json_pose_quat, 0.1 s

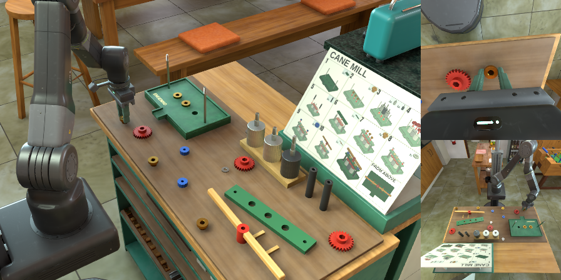R 392 317 40, 0 0 -100, 0 100 0, 31. Base. Camera -90 -961 1019, 43 65 -63, 84 -54 1
{"arm": {"position": [0.392, 0.317, 0.040], "rotation": [0.000, 0.000, 1.000, 0.000], "gripper": 0.031}, "base": [0.000, 0.000, 0.000]}

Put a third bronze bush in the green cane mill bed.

{"arm": {"position": [0.393, 0.317, 0.044], "gripper": 0.021}}
